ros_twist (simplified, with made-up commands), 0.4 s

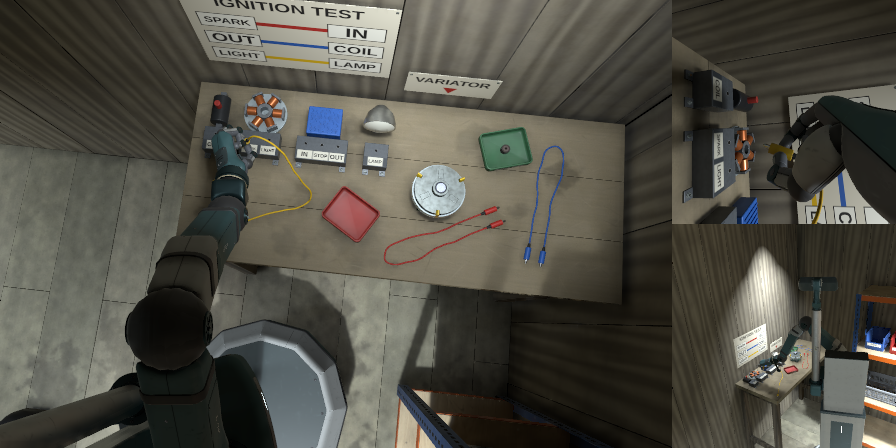R 234 630 127, 52 40 -75, -33 91 25, 1, tips 18 34 107, 18 55 109, 6 45 62. Base. Camera 330 216 1222, 4 17 -98, 97 -25 -1

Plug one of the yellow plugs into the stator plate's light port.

twist: {linear: {x: 0.094, y: 0.065, z: -0.087}, angular: {x: -0.09, y: -0.87, z: 0.33}}
gripper: {position: 0.000}
thumb: {thumb_x: -0.003, thumb_y: -0.015, thumb_z: 0.013}
index: {index_x: -0.004, index_y: 0.011, index_z: 0.014}
middle: {middle_x: 0.000, middle_y: 0.000, middle_z: 0.000}
cmd_vel: {linear: {x: 0.000, y: 0.000}, angular: {z: 0.000}}
